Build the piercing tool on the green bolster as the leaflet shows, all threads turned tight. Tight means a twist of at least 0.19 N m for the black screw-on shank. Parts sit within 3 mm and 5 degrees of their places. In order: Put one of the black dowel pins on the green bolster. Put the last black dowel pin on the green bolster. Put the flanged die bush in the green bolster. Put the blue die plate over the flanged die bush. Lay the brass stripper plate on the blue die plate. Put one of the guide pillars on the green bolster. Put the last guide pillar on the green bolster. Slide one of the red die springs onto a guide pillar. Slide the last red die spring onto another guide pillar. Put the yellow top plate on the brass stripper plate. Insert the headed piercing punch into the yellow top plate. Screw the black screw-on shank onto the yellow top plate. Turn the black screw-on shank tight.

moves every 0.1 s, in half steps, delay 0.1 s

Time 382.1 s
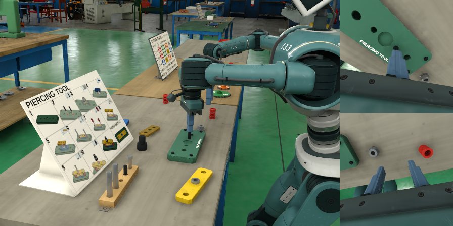C520 R546619611499600500523500597050e604560659 L524631560500600501471499596000e521558486

L501532498
L501518498
L499502497
L496490494
L491480487500498500510
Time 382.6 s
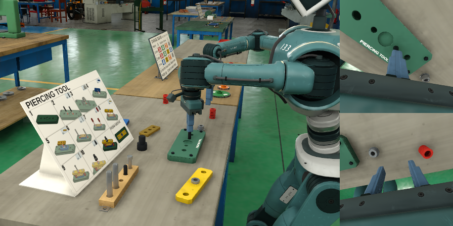C520 R546620611500600500523500597050e604560659 L524631559501600500472500596000e521558486

L475474469500492500507
L458474448500486500508
L443482426500484500500
L436490414500482500506e499484425
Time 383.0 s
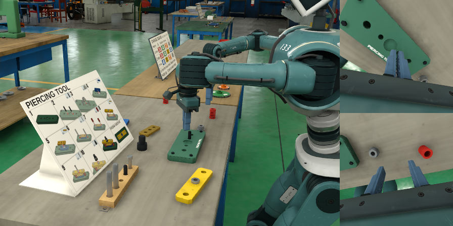C520 R546619611500600500523500597050e604560659 L516625549501600501464500593007e520556476

L433494411498480499500
L433494411498480499504
L431496410497480501500
L431496410499480502504
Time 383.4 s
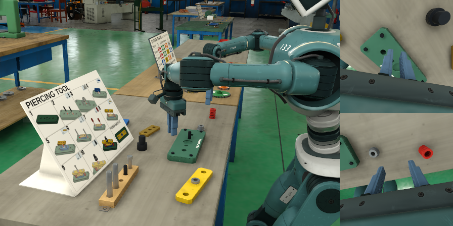C520 R546619611500600500523500597050e604560659 L504624533501600500453500588016e521554460

L433494411499480502500
L431494410498480499504e515492447
L433496411498480499500
L433496411498480499504
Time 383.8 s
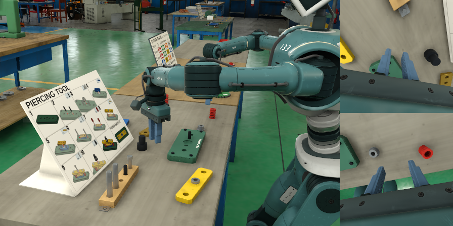C520 R546619611500600500523500597050e604560659 L489623515501600500440500580024e524553449

L435498411497480501500
L436500414497482501500
L445510427499484502500
L457520444500488500500
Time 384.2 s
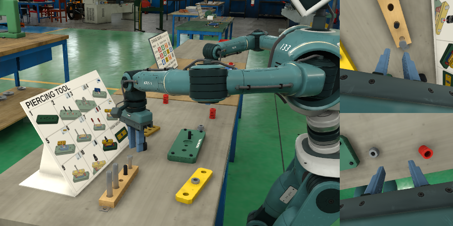C520 R546619611500600500523500597050e604560659 L476623497501600499430501571028e526555443

L475524467
L491520487500498500503e497502501
L498512499
L500504500
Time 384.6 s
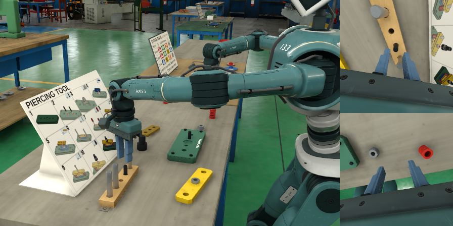C520 R546619611500600500523500597050e604560659 L471627491501600500427501568031e526556443

hold
hold
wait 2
L500510500499500502500
L503522499499500502493
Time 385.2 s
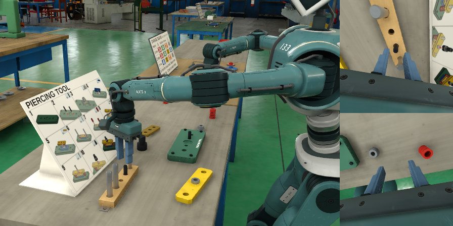C520 R546619611500600500523500597050e604560659 L471628491500600500427501568031e526557443

L503536499
L501540498500500500496
L500532500
L502520501
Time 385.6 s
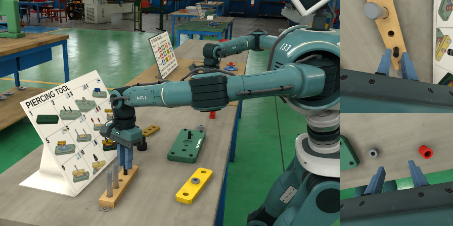C520 R546619611500600500523500597050e604560659 L471635491500600499427501568023e526560444

L500508500
hold
hold
L500500500500500500478
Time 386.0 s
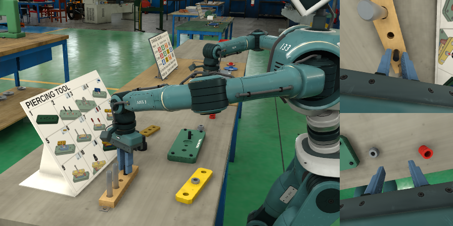C520 R546619611500600500523500597050e604560659 L471636491500600499427500568023e526561444

hold
hold
hold
hold
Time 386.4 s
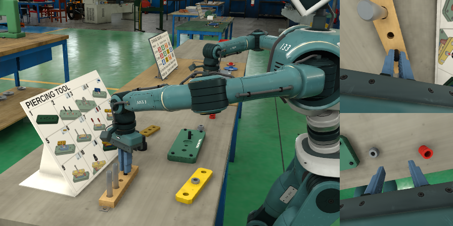C520 R546619611500600500523500597050e604560659 L471636491500600499427500568011e526561444

hold
L500492500
L500480500
L499460502
L503442503
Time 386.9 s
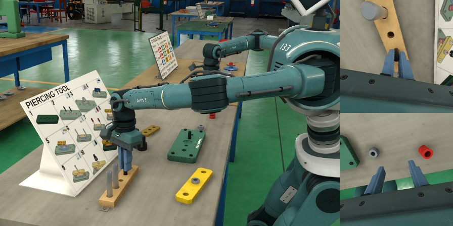C520 R546619611500600500523500597050e604560659 L471632491500600499427500568011e526559443

L511428514500502500500
L522424525500506500500e502462495
L539442544500512500500e503464497
L554466560500516500500
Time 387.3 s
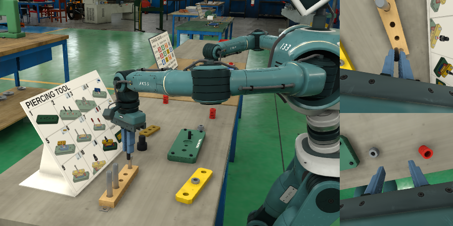C520 R546619611500600500523500597050e604559659 L476618496499600500430500571011e527552442

L567492572501520498500
R500498500 L568504579501522498500
L571514580500522500500
L573516581502522501500e487500534
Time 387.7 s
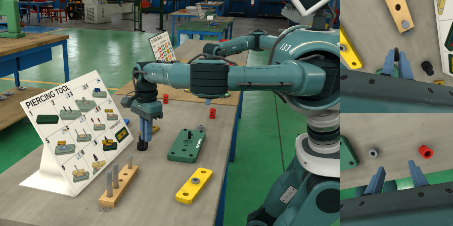C520 R546619611500600500523500597050e604560659 L490618511499600499442500581011e525551446

L573514581503522499500e486500540
L571514580501522498500e485500553
L571516580500522500500
L571512580500522500500
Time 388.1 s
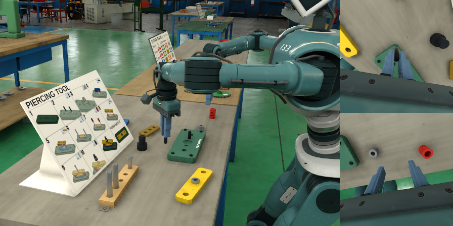C520 R546619611500600500523500597050e604561659 L507621530499600500457500590011e522552456

L571512576503522499500
L565514571501520498500
L548510554500516500500
L532506536500510500500
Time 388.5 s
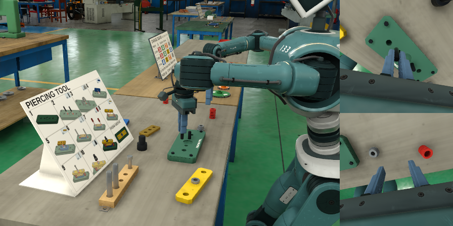C520 R546619611500600500523500597050e604560659 L519624542500600499468500595011e521554469

L517502516
hold
hold
hold
L498506499502500501500
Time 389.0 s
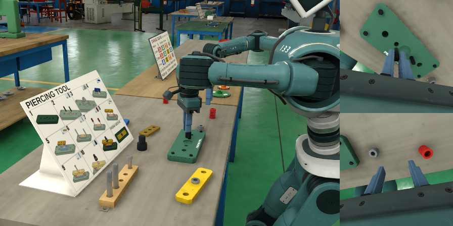C520 R546619611500600500523500597050e604561659 L521624544500600500470500595011e520554471

L498514499
L499526497
L498534499
L500534500
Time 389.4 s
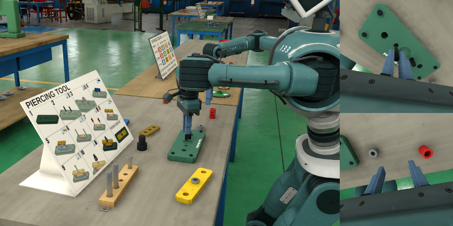C520 R546619611500600500523500597050e604561659 L520629544500600501470499595011e520557470

L500528500
L500522500
L500518500
L498516499
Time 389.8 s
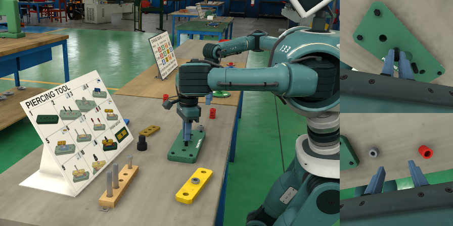C520 R546619611500600500523500597050e604560659 L520633544500600501470499595011e520559471

L498516499
hold
hold
hold
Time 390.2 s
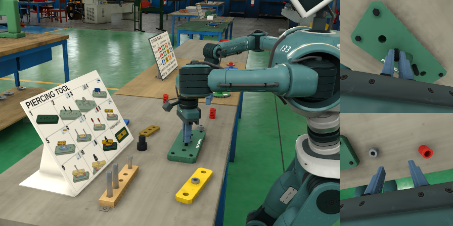C520 R546619611500600500523500597050e604560659 L520634544500600501470499595011e520560471

L498504499
L498502499500500500510
L498500499500500500509
hold
hold
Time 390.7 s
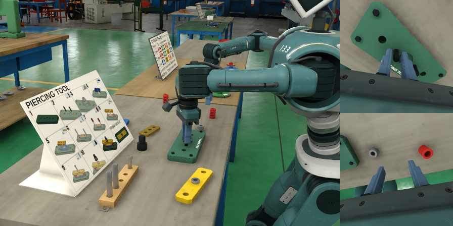C520 R546619611500600500523500597050e604561659 L520634544500600501470499595020e520560471

L500496500
L500486500
L500474500
L500468500
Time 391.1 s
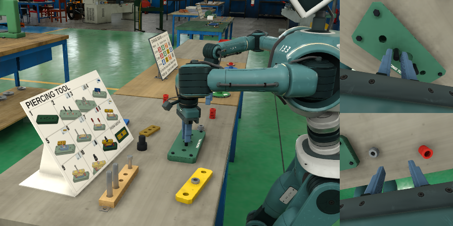C520 R546619611500600500523500597050e604560659 L520632544500600501470499595020e520559471

L500472500
L500484500
hold
hold
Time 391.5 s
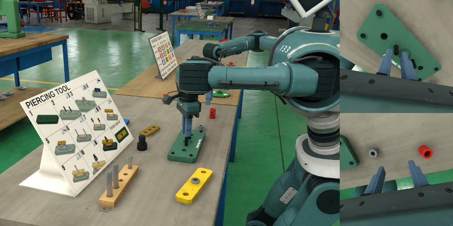C520 R546619611500600500523500597050e604560659 L520628544500600501470499595020e520557470

L500500500500500500480
hold
hold
hold
L500502500
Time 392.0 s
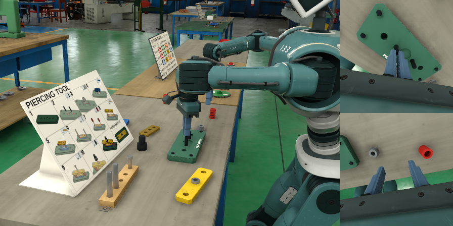C520 R546619611500600500523500597050e604560659 L520628544500600501470499595000e520557470

L500510500
L500520500e499504506
L500524500
L500526500
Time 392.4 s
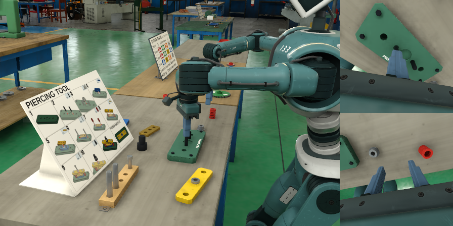C520 R546619611500600500523500597050e604560659 L520629544499600501470499595000e520557471

L501534498
L501536498
L499536497
hold
